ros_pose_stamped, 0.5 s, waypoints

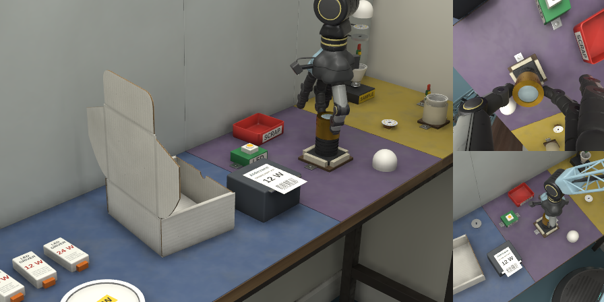R 529 -73 111, -1 -1 -100, 59 -81 1, 51, tips 0 -39 176, 30 105 172, 0 35 178, -30 97 175. Camera 198 1558 820, 31 -85 -44, -94 -34 1
pose: {position: {x: 0.5291, y: -0.0730, z: 0.1106}, orientation: {x: 0.951, y: 0.309, z: -0.005, w: 0.006}}
gripper: {position: 0.0506}
thumb: {thumb_x: 0.0000, thumb_y: -0.0388, thumb_z: 0.1757}
index: {index_x: 0.0303, index_y: 0.1046, index_z: 0.1721}
middle: {middle_x: 0.0000, middle_y: 0.0351, middle_z: 0.1777}
ring: {ring_x: -0.0303, ring_y: 0.0972, ring_z: 0.1752}

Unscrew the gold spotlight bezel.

pose: {position: {x: 0.5287, y: -0.0735, z: 0.1115}, orientation: {x: 0.725, y: 0.689, z: -0.005, w: 0.002}}
gripper: {position: 0.0356}
thumb: {thumb_x: 0.0000, thumb_y: -0.0143, thumb_z: 0.1688}
index: {index_x: 0.0303, index_y: 0.0959, index_z: 0.1759}
middle: {middle_x: 0.0000, middle_y: -0.0027, middle_z: 0.1638}
ring: {ring_x: -0.0303, ring_y: 0.0944, ring_z: 0.1767}
